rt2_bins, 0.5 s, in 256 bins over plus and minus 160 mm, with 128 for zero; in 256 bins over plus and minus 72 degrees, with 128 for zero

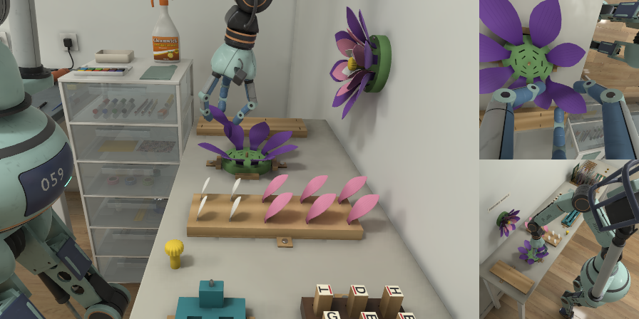R 356 195 113, -21 6 -98, -94 26 22, 50, tips 0 -33 146, 30 17 147, -28 16 146. Base. Camera 481 -534 365, -10 89 -44, 99 13 3

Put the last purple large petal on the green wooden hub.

0 128 127 103 128 127 129 167 128 128 128 128 128 128 128 128 128 128 128 128
